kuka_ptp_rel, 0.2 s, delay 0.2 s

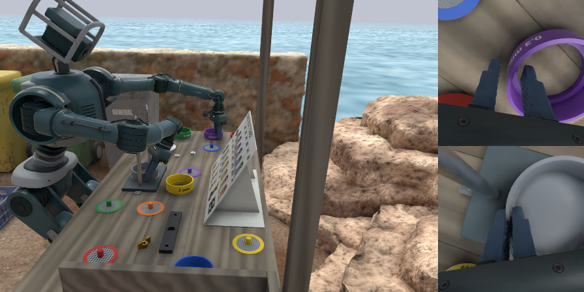R joints 85 14 -100 95 -73 98 -129, 326 -47 45, -43 -25 -87, -51 86 1, 6. L joints 88 48 -104 47 -80 77 -151, 564 471 30, 0 0 -100, -51 86 0, 25. Torso joints 300. Base. Camera 645 -1167 613, -4 93 -37, 100 5 2

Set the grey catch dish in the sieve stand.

R: GRIP(20.8)
L: GRIP(0.0)
